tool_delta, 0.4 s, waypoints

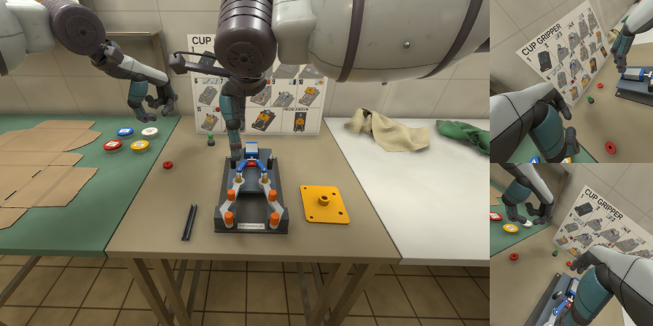R -19 263 455, 1 100 -1, -4 1 100, 109, tips 22 -5 153, 33 122 155, 9 126 154. L -231 268 563, 0 100 0, -52 0 -85, 8, tips 24 -38 133, 26 -78 136, 8 -54 93. Base. Camera 392, 0 60 80, 100 0 0

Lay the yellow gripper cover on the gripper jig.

R464485501499500470466t500520500i500483500m500483500 L501500499500500500499t500500500i500500500m500500500 B500500500
